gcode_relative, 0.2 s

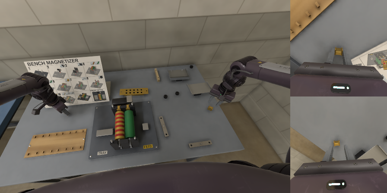R 470 -472 901, 0 1 -100, 65 76 1, 37. L 542 445 849, 0 1 -100, 63 78 1, 25. Base. Camera 129 -10 1510, 58 -7 -81, -12 -99 0

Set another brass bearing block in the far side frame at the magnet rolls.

T1 G91 G1 X-0.2 Y-8.7 Z-14.8 A0.0 B0.0 C0.8 S36.5
T2 G91 G1 X0.0 Y-0.3 Z0.2 A0.0 B0.0 C0.0 S19.9
